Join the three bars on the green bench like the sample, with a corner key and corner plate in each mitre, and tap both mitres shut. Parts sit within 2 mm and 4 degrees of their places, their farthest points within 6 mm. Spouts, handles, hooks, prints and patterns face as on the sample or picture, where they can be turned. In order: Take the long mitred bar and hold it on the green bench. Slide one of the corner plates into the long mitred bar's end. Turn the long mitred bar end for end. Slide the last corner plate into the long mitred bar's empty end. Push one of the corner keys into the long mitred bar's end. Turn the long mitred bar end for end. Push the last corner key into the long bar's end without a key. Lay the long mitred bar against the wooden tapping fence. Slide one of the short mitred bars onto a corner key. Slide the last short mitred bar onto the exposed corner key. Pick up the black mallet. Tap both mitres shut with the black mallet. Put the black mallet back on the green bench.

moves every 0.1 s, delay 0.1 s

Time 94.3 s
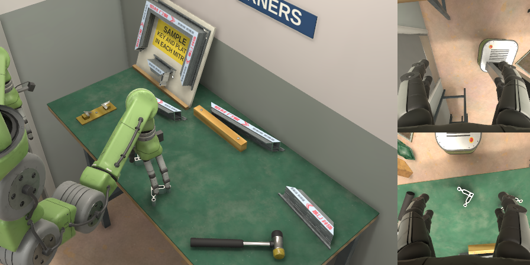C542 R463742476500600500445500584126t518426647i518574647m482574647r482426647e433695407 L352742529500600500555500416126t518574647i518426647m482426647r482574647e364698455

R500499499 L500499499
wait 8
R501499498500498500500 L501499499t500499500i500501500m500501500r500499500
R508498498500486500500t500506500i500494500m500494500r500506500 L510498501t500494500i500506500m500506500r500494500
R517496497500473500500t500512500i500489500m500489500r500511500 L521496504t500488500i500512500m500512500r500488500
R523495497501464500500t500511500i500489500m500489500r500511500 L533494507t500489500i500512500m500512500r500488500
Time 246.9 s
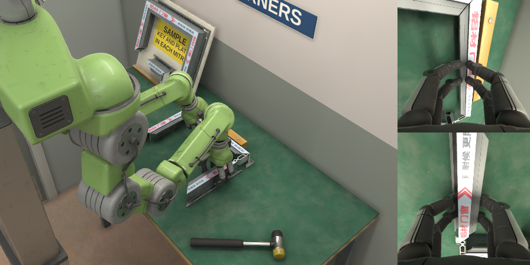C542 R514770497500600501433500574014t519487646i518517645m482515646r482485646e470715435 L506762548533590527570457557003t519510647i518491646m482491646r482511647e415719501

R503503504 L502501502i500506498m500502500
R503503504 Li500505498m500501500r500500499
R504503505
Li500504499m500499501r500499499
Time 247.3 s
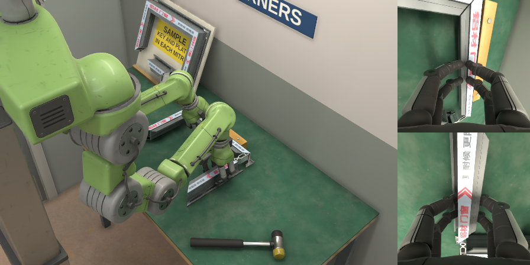C542 R515770497500600500433500574014t519487646i518517645m482515646r482485646e471714435 L506762548533590527570457557002t519510647i518492646m482492645r482512647e416718502

Li500503499r500498499
Li500502499m500498501
Li500501499
Lm500498501
R503502504 L501505501i500501500r500498500
R504502505 L501510501i500500501
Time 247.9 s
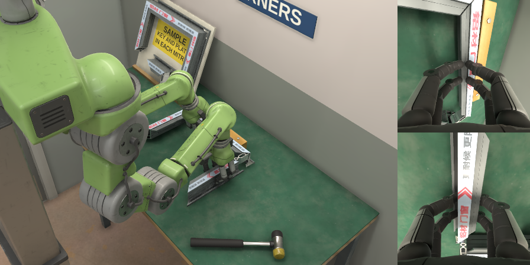C542 R515770498500600500433500575014t519487646i518517645m482515646r482484646e471714436 L506762548533590527570457557002t519510647i518492645m482490647r482511646e416718502

R506503506 L500515501i500499501m500499500r500497500
R507503508 L500520501
L501521502t500501500i500499501
R506503508 L502520502i500499501
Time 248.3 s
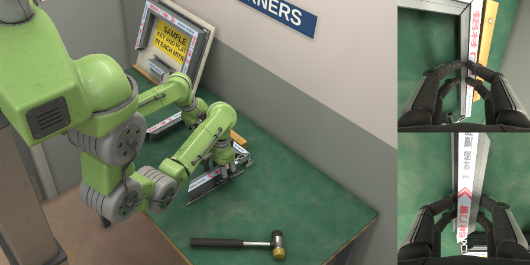C542 R516770497500600500434500575014t519486646i518517645m482514645r482483646e472714437 L506763548535589528569455557003t519510647i518491646m482489647r482511646e415719501

Li500499501m500501500
hold
Li500498502
Lm500502499r500498502
Lt500502501
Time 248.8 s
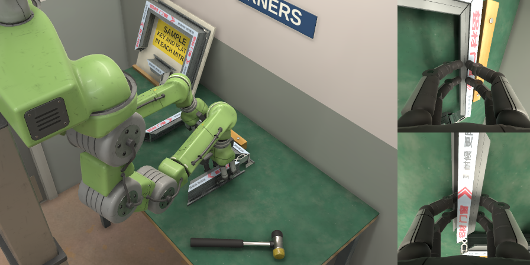C542 R516770497500600500434500575014t519486646i518517645m482513645r482483646e472714437 L506763548535589528569455557004t519510646i518490646m482488647r482511645e415719501

hold
Lr500499503
R502503506 Lm500503499
R498503503 Li500503499m500504499
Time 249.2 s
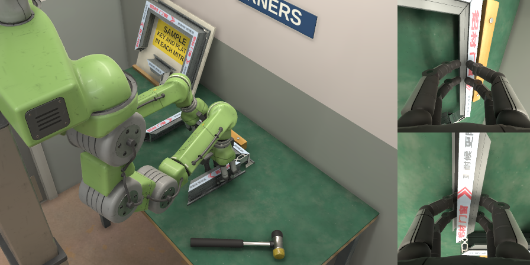C542 R516770498500600500434500575014t519486646i518516645m482513645r482483646e472714437 L506763548536589528569455557008t519511647i518487648m482488647r482509645e415719501

R495503500 Li500504499r500500504
R493503497 Lm500505499r500501504
R492503495 Li500506498m500506498r500502505
R491503493 Lt500499500
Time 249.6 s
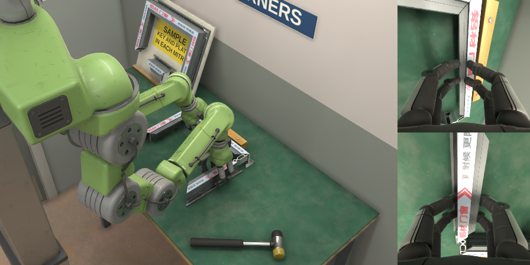C542 R514770497500600501433500574014t519486646i518516645m482514646r482484646e470715435 L506763548536589527569455557010t519511647i518486648m482487647r482508645e415719501

R492503493 Li500507498m500507498r500503505
R494503494 Li500508498m500507498
R497503497 Lm500507498r500504505
Li500508497m500507498
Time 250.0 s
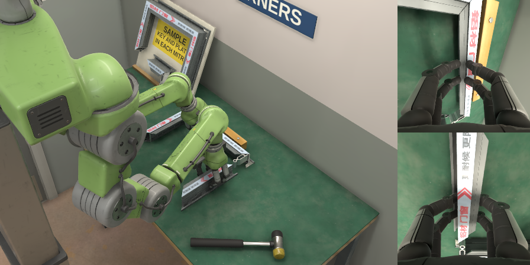C542 R510770493500600501433500574014t519486646i518516645m482514646r482484646e467716431 L506763548536589527569455557008t519511647i518487648m482488647r482509646e415719501

Li500509497m500507498r500505505
R503503501
Li500509497m500507498
Rr500536480 Li500509496r500505505
Lm500506498r500506505
Li500509496
R504503502
R507503506500499500500 Lm500505498
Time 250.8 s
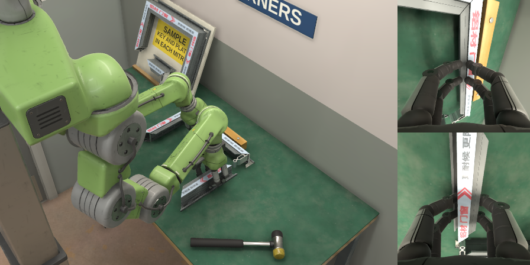C542 R510770493500600501432500574014t519486646i518516645m482514646r482484646e467716431 L505763548536589527569455557004t519510647i518490646m482491647r482509646e414719501

R509503508 Li500507498r500506505
R509503509 Lm500504498
R509503508 Li500506498r500507504
R509503507
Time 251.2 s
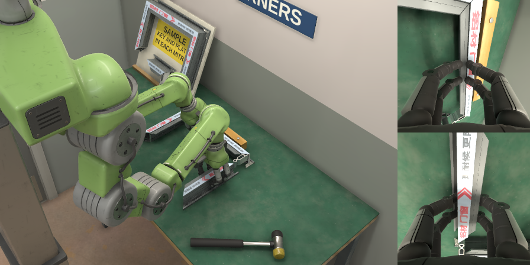C542 R511770495501600501432500573014t519486646i518516645m482514646r482484646e469715433 L505763548536589527569455557004t519510647i518490646m482491646r482510646e415719501

R508503506
R506502505 Lr500507505
R505502504 Li500505499m500503499r500507505
R504501503
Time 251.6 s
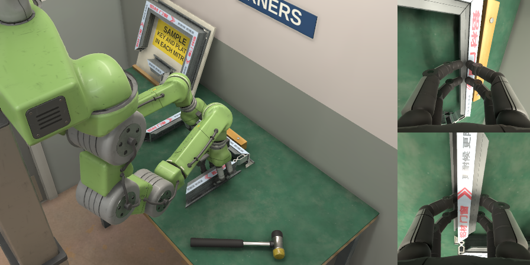C542 R513770497501600501432500573014t519486646i518516645m482514646r482484646e470715435 L505763548536589527569455557004t519511647i518491646m482491646r482510646e415719501

Rt500525487m500464478 Lt500500499m500502499
R503500503 Lr500508505
Li500504500
R503500503
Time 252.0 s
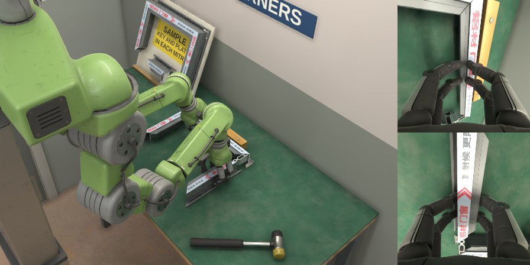C542 R514770497501600501432500573014t519486646i518516645m482514646r482484646e470715435 L505763548536589527569455557004t519510646i518491646m482491646r482510646e415719501

hold
R504500503 Lm500501499
R504499503 Lm500501500
Li500503500
R504499503
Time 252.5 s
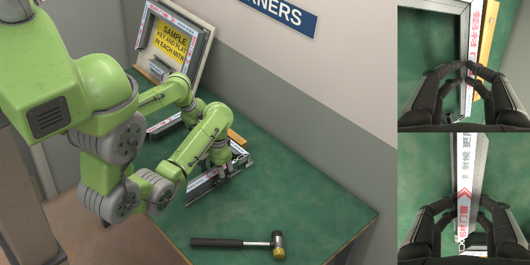C542 R514769497500600501432500573014t519486646i518516645m482514646r482484646e470715435 L505763548535589528569455557004t519510646i518491646m482491646r482510646e415719501

Li500502501r500509506
R504499503500499500500 Lm500500501
R505499504
R506500505
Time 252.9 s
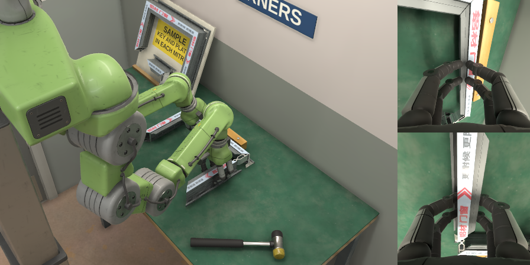C542 R514769497500600501432500573014t519486646i518516645m482514646r482484646e471714435 L505763548535589527569455557004t519510646i518491646m482490647r482510647e415719501

R507501506 Li500501500
R508501506 Lm500499500
hold
Lr500510505
